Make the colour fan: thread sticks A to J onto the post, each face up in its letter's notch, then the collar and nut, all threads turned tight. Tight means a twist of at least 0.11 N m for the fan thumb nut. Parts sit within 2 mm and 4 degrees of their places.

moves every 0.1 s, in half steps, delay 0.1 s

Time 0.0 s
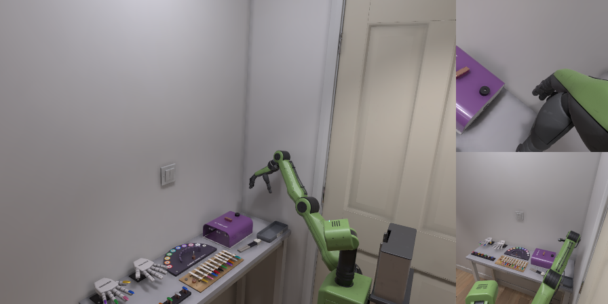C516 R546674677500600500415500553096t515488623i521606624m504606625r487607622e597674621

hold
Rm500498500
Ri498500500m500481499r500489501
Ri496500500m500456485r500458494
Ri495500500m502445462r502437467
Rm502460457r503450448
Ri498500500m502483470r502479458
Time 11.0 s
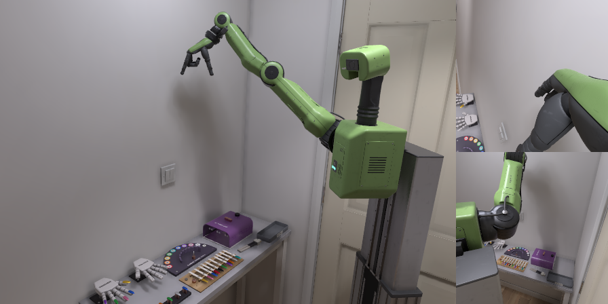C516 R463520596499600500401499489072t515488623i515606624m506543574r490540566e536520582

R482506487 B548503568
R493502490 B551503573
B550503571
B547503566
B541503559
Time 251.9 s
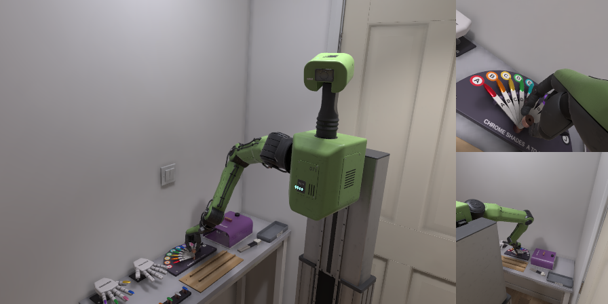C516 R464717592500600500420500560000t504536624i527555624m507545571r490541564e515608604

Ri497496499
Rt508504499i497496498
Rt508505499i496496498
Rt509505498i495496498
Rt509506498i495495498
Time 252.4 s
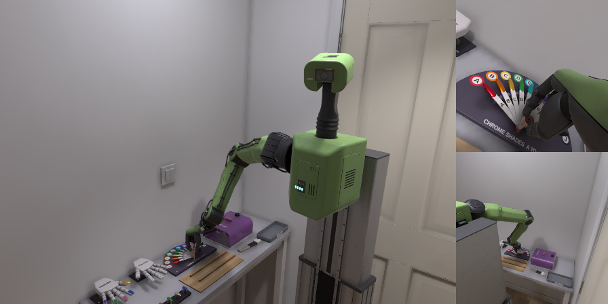C516 R464717592500600500420500560001t507535624i523557625m507545571r490541564e514607604

Rt509507498i495495498
Rt508508497
Rt508508497
Rt504499500i498501500
Rt502497500i498504500
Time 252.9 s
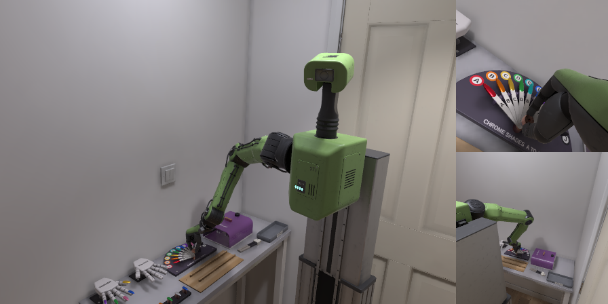C516 R464717592500600500420500560005t515532624i517559625m507545571r490541564e514608604

Rt502496500i499505500
Rt498497500i502504500
Rt492499500i508501500
Rt487504500i511497500
Rt487506500i511494500
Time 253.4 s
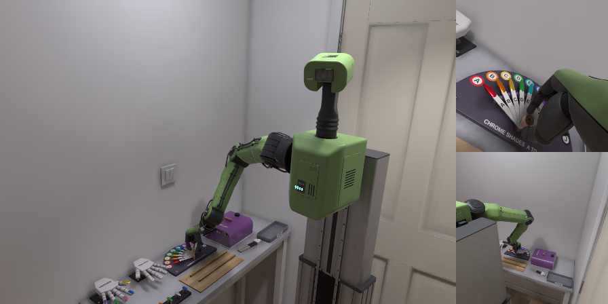C516 R464717592500600500420500560011t511528624i521564625m507545571r490541564e515608604

Rt494507499i506493499
Rt501508499i499492498
Rt506509499i495491498
Rt507508499i495492498
Rt507505500i497496499
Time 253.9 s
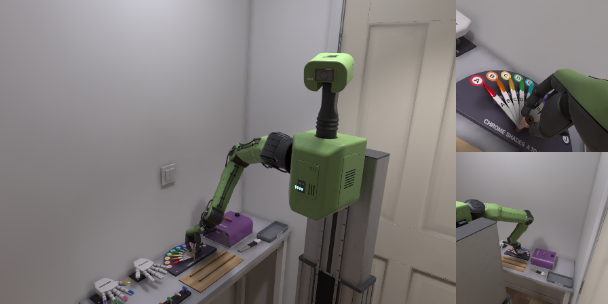C516 R464717592500600500420500561000t504537624i526554624m507545571r490541564e515608604

Rt508504499i497496498
Rt508504499i496496498
Rt509504499i496496498
Rt509505498i495496498
Rt510506498i495495498
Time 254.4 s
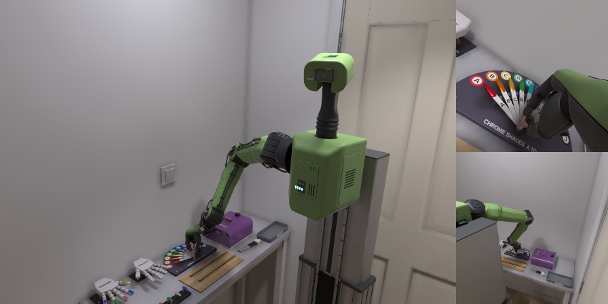C516 R464717592500600500420500560001t507535624i522557625m507545571r490541564e514607604

Rt510507498i496494498
Ri497493498
Rt507509497
Rt503498500i498503500
Rt502495500i499505500
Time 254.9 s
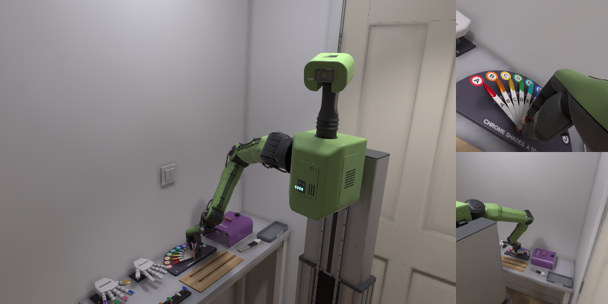C516 R464717592500600500420500560006t515532624i516560626m507545571r490541564e514607604

Rt500496500i501505500
Rt494498500i505502500
Rt489502500i511498500
Rt487506500i512495500
Rt491507499i508494499
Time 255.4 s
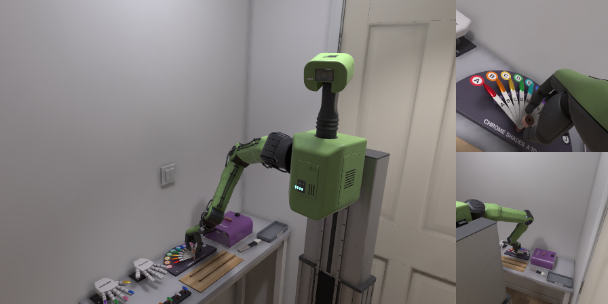C516 R464717592500600500420500560008t505530625i526562626m507545571r490541564e515608604

Rt498508499i501493499
Rt505509499i497492498
Rt508509499i495491498
Rt507505500i496495499
Rt507504499
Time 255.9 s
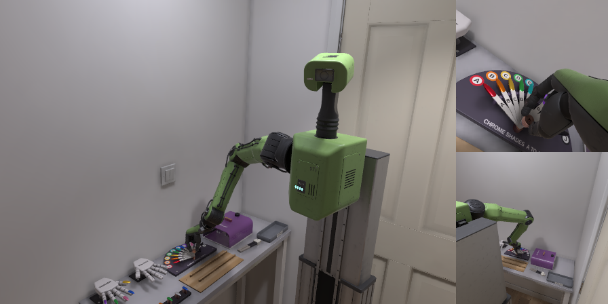C516 R464717592500600500420500561000t505537624i526555625m507545571r490541564e515608604

Rt507504499i496495498
Rt508504499i496496498
Rt509505498i495496497
Rt510505498i495495497
Rt511506498i496494498
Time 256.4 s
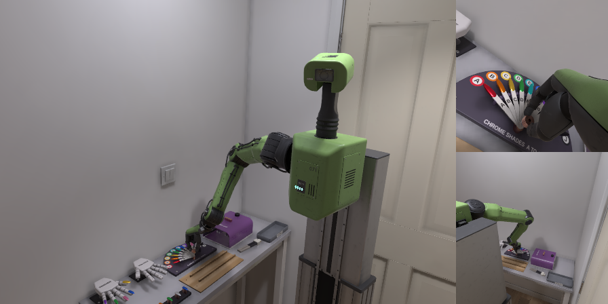C516 R464717592500600500420500560002t507534624i521558625m507545571r490541564e514607604

Ri497493498
Rt508509498
Rt503499500i498502500
Rt503496500i499505500
Rt501496500
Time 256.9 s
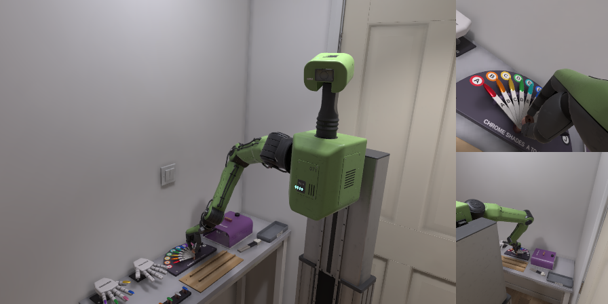C516 R464717592500600500420500560007t515531624i516561625m507545571r490541564e514608604

Rt497497500i503503500
Rt490500500i508500500
Rt487504500i512496500
Rt488507500i511494500
Rt496508499i505493499
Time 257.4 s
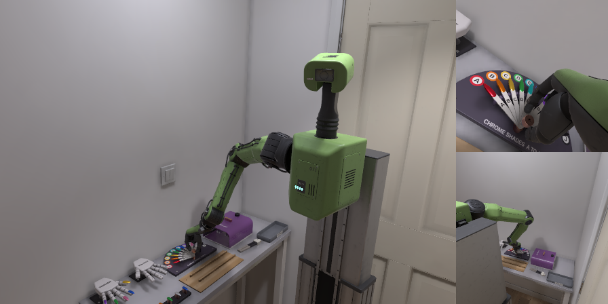C516 R464717592500600500420500560008t505530625i526562626m507545571r490541564e515608604

Rt502509499i498492498
Rt507509499i495491498
Rt508505500i495494499
hold
Rt507504499
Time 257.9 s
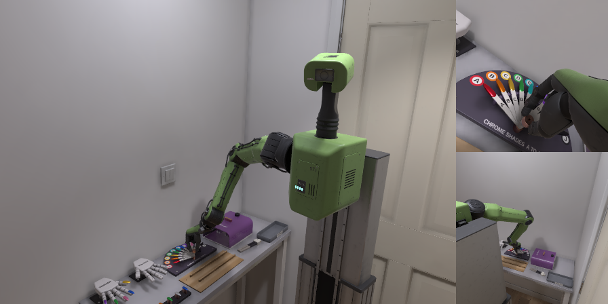C516 R464717592500600500420500561000t505537624i526555625m507545571r490541564e514608604

Rt508504499i496496498
Rt509504498i495496497
Rt510505498i495496497
Rt510506498i496495498
Rt509507498i496494498
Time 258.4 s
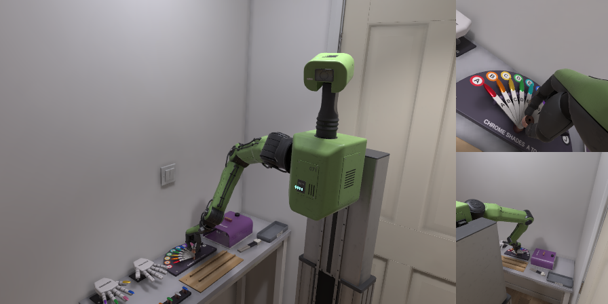C516 R464717592500600500420500560004t509533624i520558625m507545571r490541564e514608604

Rt508508498
Rt505500500i498501500
Rt503497500i499503500
Rt502496500i499505500
Rt499497500i501504500
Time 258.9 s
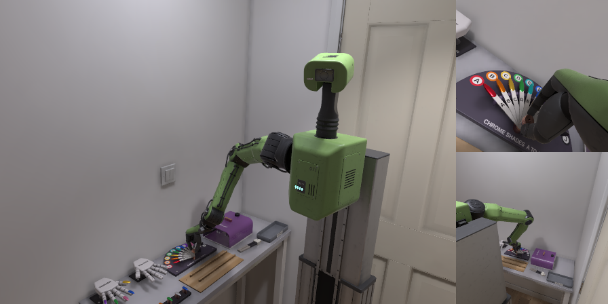C516 R464717592500600500420500560008t516530624i516562625m507545571r490541564e514608604

Rt493499500i506502500
Rt488503500i511497500
Rt487506500i512494500
Rt492507499i507493499
Rt500508499i501493499
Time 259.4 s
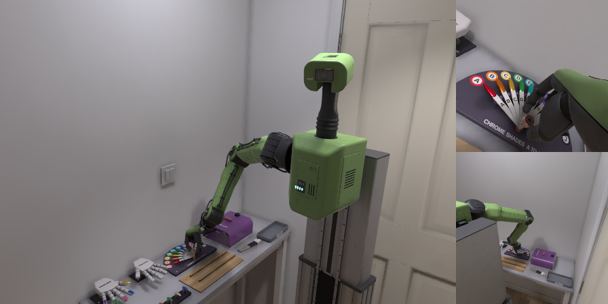C516 R464717592500600500420500560006t503532625i528560625m507545571r490541564e515608604

Rt506509499i496492498
Rt507508499i495491498
Rt507505500i496495499
Rt507504499
Rt508504499i496496498
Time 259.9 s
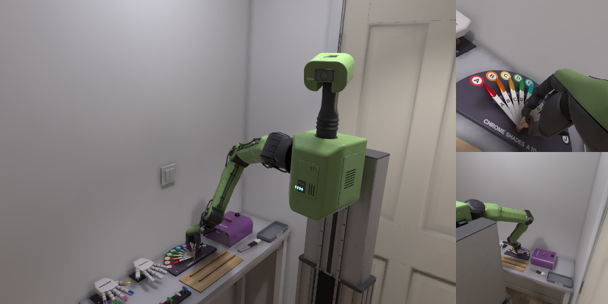C516 R464717592500600500420500561000t505537624i525555625m507545571r490541564e514608604

R500502500t509504498i496496497
Rt509505498i495496497
Rt510506498i495495498
Rt510507498i496494498
Rt509508498i497493498
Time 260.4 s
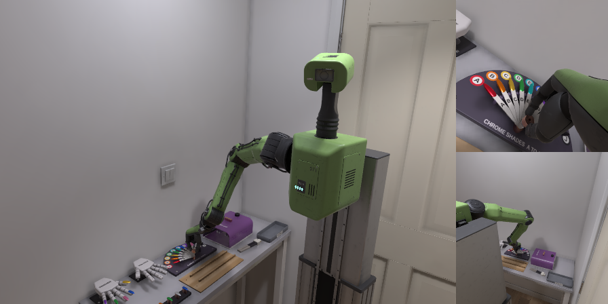C516 R464717592500600500420500560004t511533624i518559625m507545571r490541564e515608604

Rt508508498
Rt504499500i498502500
Rt503496500i499505500
Rt500496500
Rt495497500i504503500
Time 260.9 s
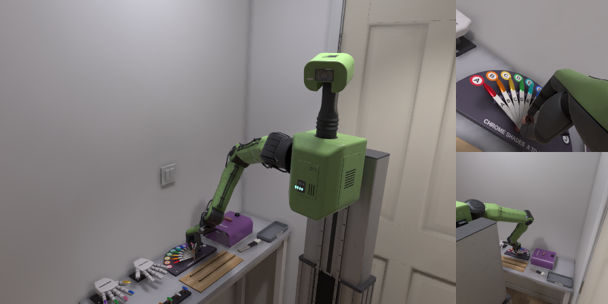C516 R464717592500600500420500560009t517530624i515562625m507545571r490541564e515608604

Rt489501500i509499500
Rt487505500i512495500
Rt490507500i509493500
Rt497508499i503493499
Rt504509499i498492498
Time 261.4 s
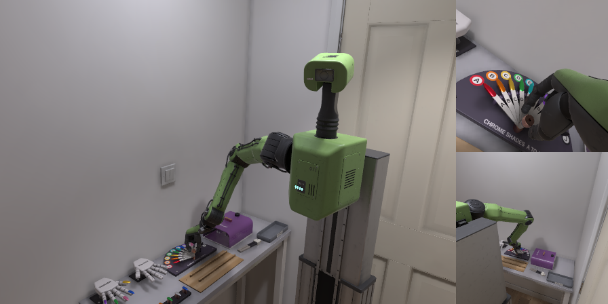C516 R464717592500600500420500561002t502534624i528557625m507545571r490541564e515608604

Rt507509499i495492498
Rt508505500
hold
Rt508504499i497496498
Ri496496498
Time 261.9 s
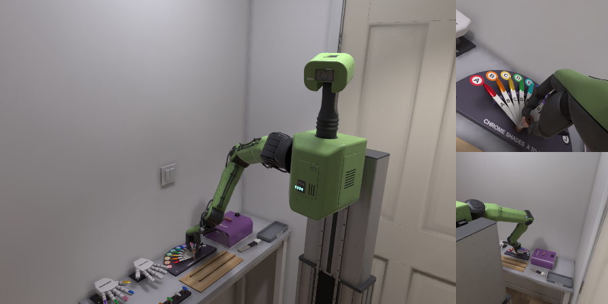C516 R464717592500600500420500561000t505537625i525555625m507545571r490541564e515608604

Rt509504498i495496497
Rt510505498i495495498
Rt510506498i495495498
Rt509508498i496494498
Rt508509498
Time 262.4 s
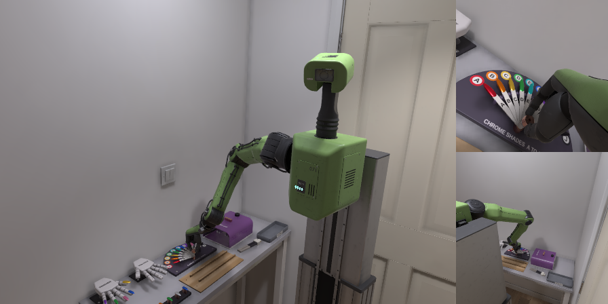C516 R464717592500600500420500560005t511532624i518559625m507545571r490541564e515608604

Rt504500500i498501500
Rt503497500i499504500
Rt502496500i499505500
Rt498497499i502504499
Rt492499500i508501500
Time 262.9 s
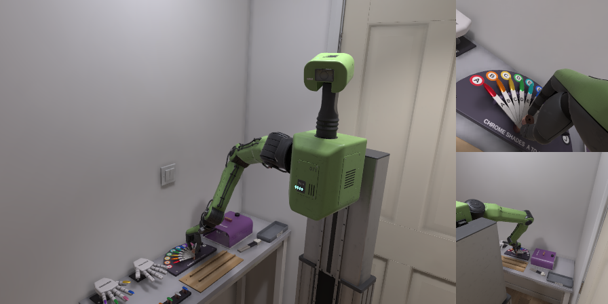C516 R464717592500600500420500560010t516529625i515563625m507545571r490541564e515608604

Rt488504500i512497500
Rt488506500i512494500
Rt494507499i506493499
Rt501508499i499492499
Rt506509499i495491498
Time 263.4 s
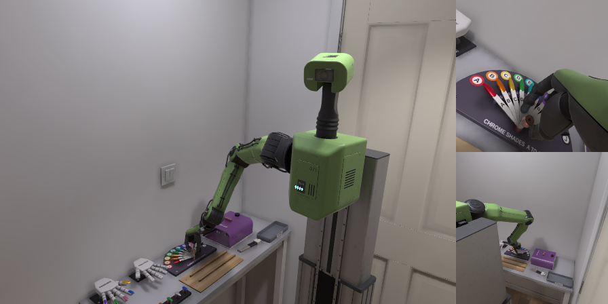C516 R464717592500600500420500561000t503536624i529557624m507545571r490541564e515608604

Rt507508499i495492498
Rt507505500i496495499
Rt507504499i496496498
Rt508504499i496496498
Rt509504499i496496498
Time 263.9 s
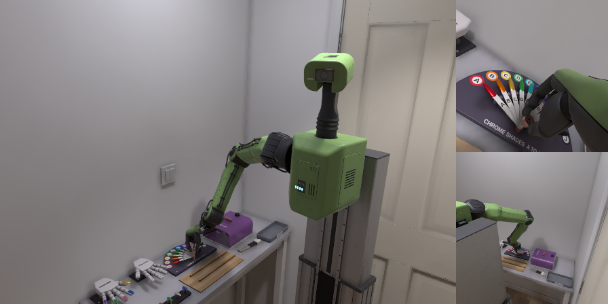C516 R464717592500600500420500561000t505536624i524556625m507545571r490541564e515608604

Rt509505498i495496498
Rt510506498i495495498
Rt510507498i496494498
Rt509508498
hold
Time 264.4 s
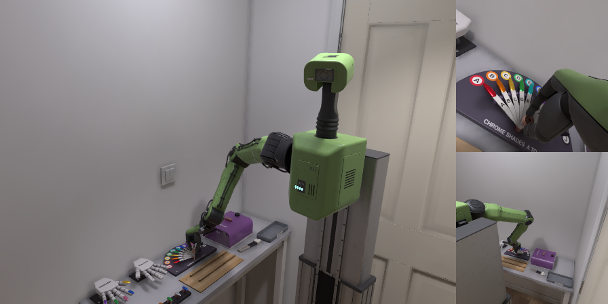C516 R464717592500600500420500560005t512532624i517559625m507545571r490541564e515608604

Rt503498500i498503500
Rt502495500i498505500
Rt500496499i500505499
Rt494498500i505503500
Rt489502500i511499500
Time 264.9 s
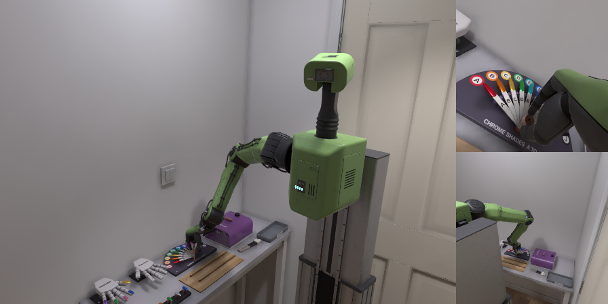C516 R464717592500600500420500560011t516528624i516564625m507545571r490541564e515608604

Rt487506500i512495500
Rt491507500i508493500
Rt498508499i501492499
Rt505509499i497491498
Rt508509499i495491498
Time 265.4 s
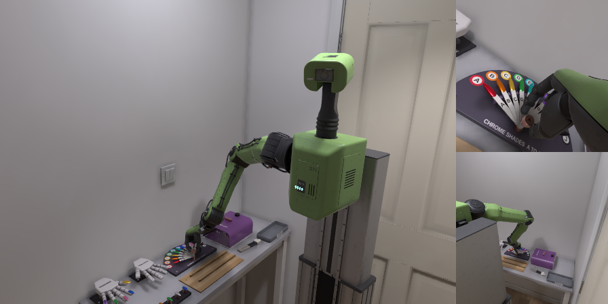C516 R464717592500600500420500561000t503536624i528556625m507545571r490541564e515608604

Rt508505500i496495499
hold
Rt507504499i496496498
Rt509504498i496496497
Ri495496497
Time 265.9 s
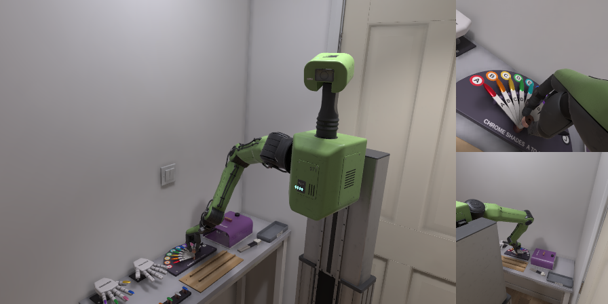C516 R464717592500600500420500560000t505536624i524556625m507545571r490541564e515608604

Rt510505498i495495498
Rt510507498i495494498
Rt509508498
Rt508509498
Rt504499500i499502500
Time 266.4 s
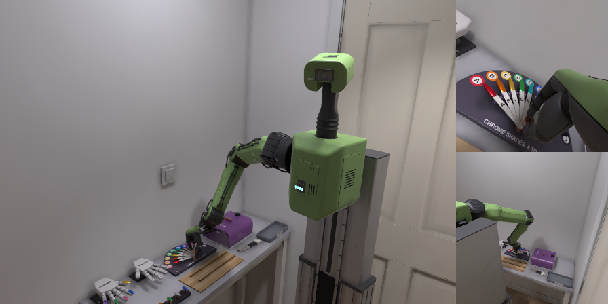C516 R464717592500600500420500560005t513532624i517559625m507545571r490541564e515608604

Rt503496500i499505500
Ri499505500
Rt497497500i503503500
Rt490500500i508500500
Rt486504500i512496500
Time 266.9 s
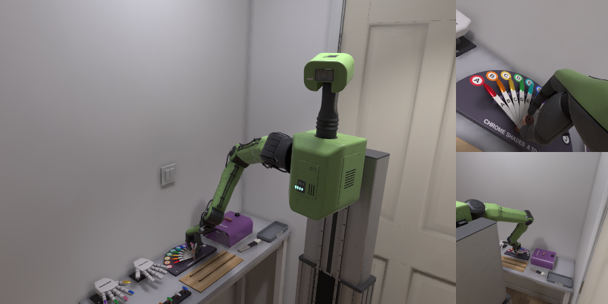C516 R464717592500600500420500560012t512528625i519564625m507545571r490541564e515608604

Rt488507500i511494500
Rt496508499i505493499
Rt503509499i498492499
Rt507509499i494491498
Rt508505499
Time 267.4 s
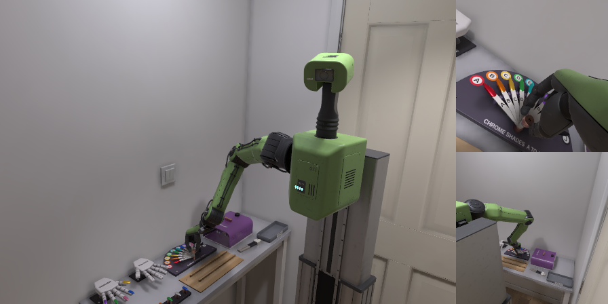C516 R464717592500600500420500561000t504537624i527555625m507545571r490541564e515608604

hold
Rt507504499i497496498
Rt508504499i496496498
Rt509505499i495496498
Rt510505498i495496497
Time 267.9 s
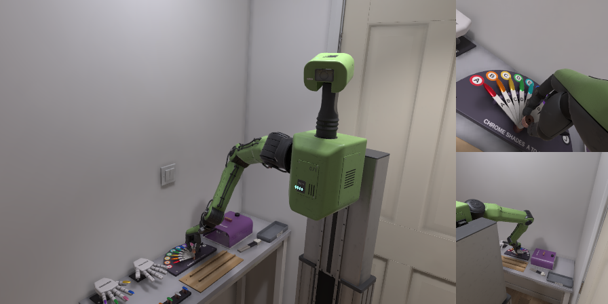C516 R464717592500600500420500560001t507535624i523557625m507545571r490541564e515608604

Rt510506498i495495497
Rt509507498
Rt508508498i498493498
Rt504500500i498501501
Rt503498499i498504500
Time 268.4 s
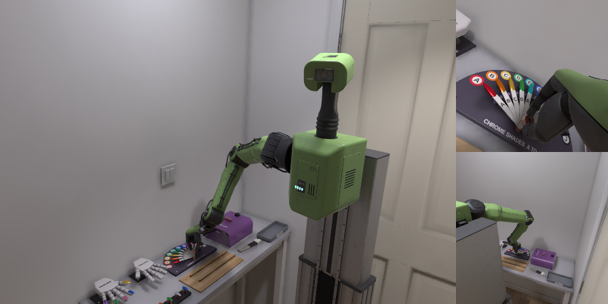C516 R464717592500600500420500560005t514532624i516560625m507545571r490541564e515608604

Rt502496500i499505500
Rt499497500i501504500
Rt493499500i506501500
Rt488503500i511497500
Rt487506500i512494500
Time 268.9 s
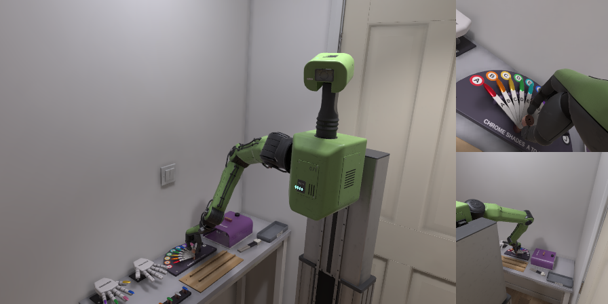C516 R464717592500600500420500560011t511528624i519564625m507545571r490541564e515608604

Rt492507500i507494500
Rt500508500i501493499
Rt506509499i496491498
Rt508508499i495491498
Rt507505499i496495498
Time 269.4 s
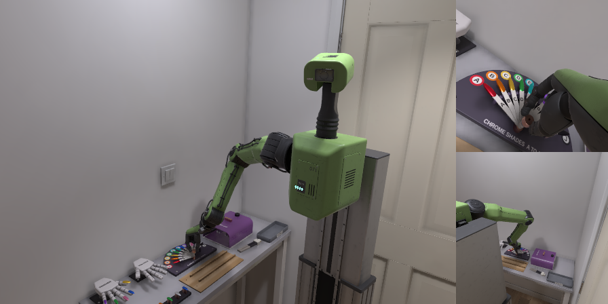C516 R464717592500600500420500561000t504537624i527555625m507545571r490541564e515608604

Rt507504499
Rt508504499i496496498
Rt509504499i496496498
Rt510505498i495496498
Rt510506498i495495498
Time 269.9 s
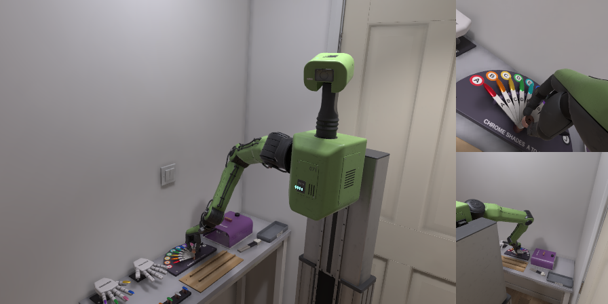C516 R464717592500600500420500561001t507535624i523557625m507545571r490541564e515608604

Rt510507498i495494498
Rt509508498
hold
Rt504499499i499502499
Rt502496499i499505499
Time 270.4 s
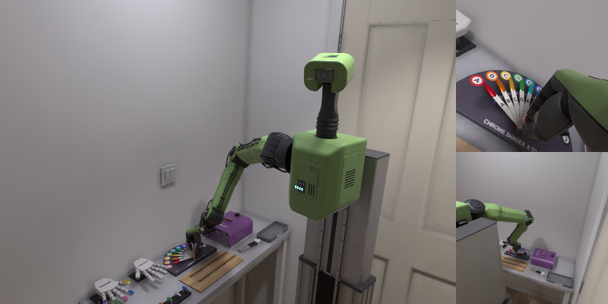C516 R464717592500600500420500560005t515532625i516560626m507545571r490541564e515608604

hold
Rt495498500i504503500
Rt490501500i510499500
Rt487505500i513495500
Rt490507500i509494500
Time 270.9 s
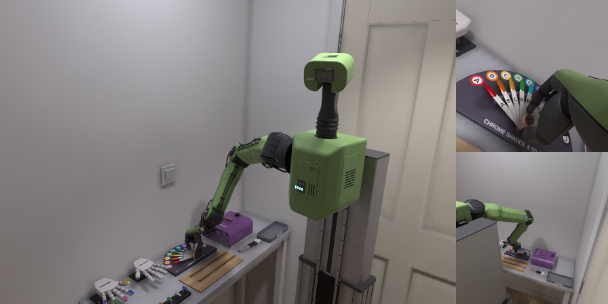C516 R464717592500600500420500561010t509529624i523563625m507545571r490541564e515608604

Rt497507500i503493500
Rt503508500i497492499
Rt507509499i495491498
Rt508505500i496494499
Ri496495498
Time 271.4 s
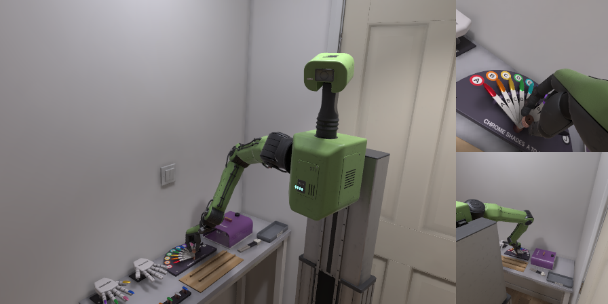C516 R464717592500600500420500561000t504537624i526555625m507545571r490541564e515608604

Rt507504499i496496498
Rt508504498i496496497
Rt509505498i496496498
Rt510506498i496495498
Rt510506498i495495498
